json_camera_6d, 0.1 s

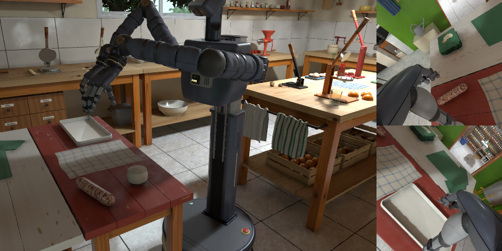R -468 -167 1512, -2 94 35, -65 25 -71, 95, tips 15 -8 124, 21 102 125, 4 103 125, -12 102 122, -28 102 104. L -301 -69 1029, -2 94 35, 64 -26 72, 95, tips 15 8 124, 21 -102 125, 4 -103 125, -12 -102 122, -28 -102 104. Base. Camera 588, 2 -94 -35
{"right": {"position": [-0.468, -0.167, 1.512], "rotation": [0.756, 0.245, -0.607, -0.654, 0.252, -0.713], "gripper": 0.095, "thumb": [0.015, -0.008, 0.124], "index": [0.021, 0.102, 0.125], "middle": [0.004, 0.103, 0.125], "ring": [-0.012, 0.102, 0.122], "little": [-0.028, 0.102, 0.104]}, "left": {"position": [-0.301, -0.069, 1.029], "rotation": [-0.766, -0.239, 0.597, 0.642, -0.255, 0.723], "gripper": 0.095, "thumb": [0.015, 0.008, 0.124], "index": [0.021, -0.102, 0.125], "middle": [0.004, -0.103, 0.125], "ring": [-0.012, -0.102, 0.122], "little": [-0.028, -0.102, 0.104]}, "base": [0.000, 0.000, 0.000]}

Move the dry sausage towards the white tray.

{"right": {"position": [-0.463, -0.145, 1.506], "rotation": [0.739, 0.251, -0.626, -0.674, 0.245, -0.697], "gripper": 0.087, "thumb": [0.015, -0.003, 0.124], "index": [0.021, 0.096, 0.125], "middle": [0.004, 0.098, 0.125], "ring": [-0.012, 0.097, 0.122], "little": [-0.028, 0.098, 0.106]}, "left": {"position": [-0.303, -0.021, 1.021], "rotation": [-0.761, -0.241, 0.603, 0.649, -0.253, 0.717], "gripper": 0.087, "thumb": [0.015, 0.002, 0.124], "index": [0.021, -0.096, 0.125], "middle": [0.004, -0.098, 0.125], "ring": [-0.012, -0.097, 0.122], "little": [-0.028, -0.098, 0.106]}, "base": [0.000, 0.000, 0.000]}
